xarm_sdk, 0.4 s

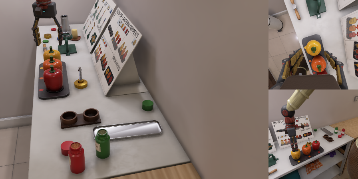R 384 533 149, 1 1 -100, 98 -20 0, 88. Camera 478 -724 630, 22 83 -52, 97 -23 4
arm.set_servo_cartesian([384.3, 533.4, 148.7, 179.8, -0.6, 78.3])
arm.set_gripper_position(567)

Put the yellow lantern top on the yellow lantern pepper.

arm.set_servo_cartesian([363.6, 504.6, 199.3, 179.9, -0.3, 78.2])
arm.set_gripper_position(772)
